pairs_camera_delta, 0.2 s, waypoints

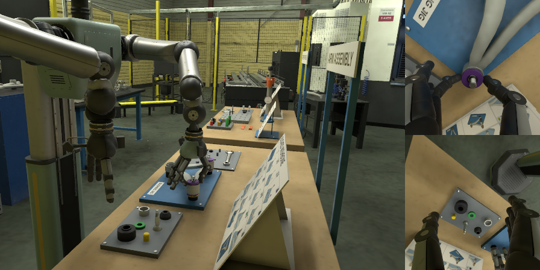R -265 135 871, -4 97 25, -47 -24 85, 126, tips 0 -75 145, 23 74 147, 0 74 147, -23 74 147. L -32 155 1115, -3 97 25, 89 -9 45, 39, tips 0 28 144, 23 -78 145, 0 -28 147, -23 -85 143. Base. Camera 499, 3 -97 -24

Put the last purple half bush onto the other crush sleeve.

R: position x=+0 y=+0 z=+1 rotation rx=-0.3 ry=+0.1 rz=+0.0 index index_x=+0 index_y=+0 index_z=+0 middle middle_x=+0 middle_y=+0 middle_z=+0 ring ring_x=+0 ring_y=+0 ring_z=+0 | L: position x=+0 y=+1 z=+0 rotation rx=+0.5 ry=-0.3 rz=-0.5 grip=+3 thumb thumb_x=+0 thumb_y=+2 thumb_z=+0 index index_x=+0 index_y=-3 index_z=-1 middle middle_x=+0 middle_y=-2 middle_z=+0 ring ring_x=+0 ring_y=-1 ring_z=+0 | base forward=+1 left=-1 turn_left=+0.0
